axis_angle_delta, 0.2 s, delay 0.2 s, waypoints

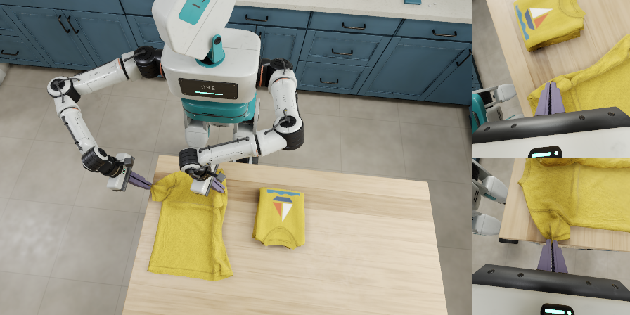R 445 -220 31, 0 41 -91, 100 -2 -1, 4. L 446 74 98, -1 30 -95, 98 -19 -7, 3. Base. Camera 771 170 1155, -40 -5 -92, -11 99 0

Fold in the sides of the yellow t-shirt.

right position: 0.0 0.0 0.0; rotation: 0.99 0.12 0.00 3.2; gripper: 0.1
left position: 0.0 -3.8 -2.0; rotation: 0.99 -0.13 0.04 4.9; gripper: 0.1
base: 0.0 0.0 0.0
